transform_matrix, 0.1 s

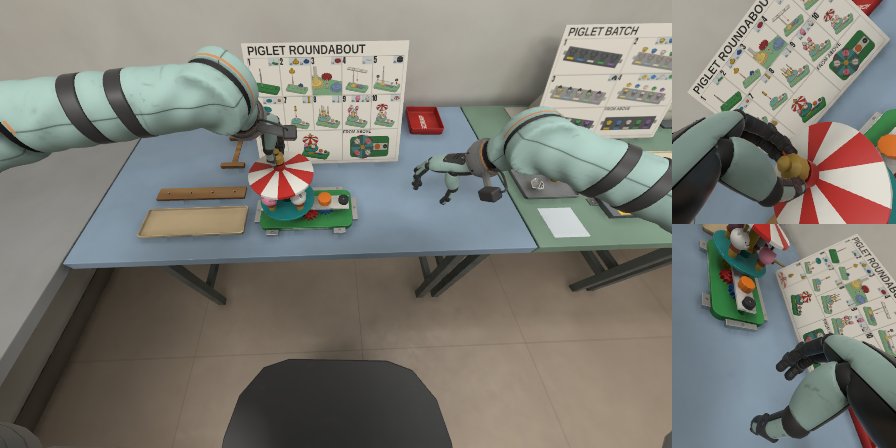R 514 -196 122, 0 0 -100, 70 71 0, 51, tips 13 8 105, 20 71 105, 5 71 106. L 544 130 190, -1 0 -100, -100 2 1, 19, tips 10 -23 104, 20 -55 105, 6 -54 105. Base. Head 1 46. Camera 170 2 519, 54 1 -84, 2 -100 0
right matrix: -0.713 0.701 -0.005 0.514 0.701 0.713 -0.002 -0.196 0.002 -0.005 -1.000 0.122; gripper: 0.051; thumb: 0.013 0.008 0.105; index: 0.020 0.071 0.105; middle: 0.005 0.071 0.106
left matrix: -0.023 -1.000 -0.006 0.544 -1.000 0.023 -0.003 0.130 0.003 0.006 -1.000 0.190; gripper: 0.019; thumb: 0.010 -0.023 0.104; index: 0.020 -0.055 0.105; middle: 0.006 -0.054 0.105
base: 0.000 0.000 0.000
head: 0.017 0.803

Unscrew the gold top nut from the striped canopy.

right matrix: -0.713 0.701 -0.005 0.513 0.701 0.713 0.000 -0.196 0.004 -0.003 -1.000 0.122; gripper: 0.050; thumb: 0.012 0.008 0.105; index: 0.020 0.070 0.105
left matrix: -0.024 -1.000 -0.006 0.544 -1.000 0.024 -0.001 0.128 0.001 0.006 -1.000 0.191; gripper: 0.004; thumb: 0.016 -0.035 0.101; index: 0.020 -0.050 0.103; middle: 0.005 -0.048 0.103
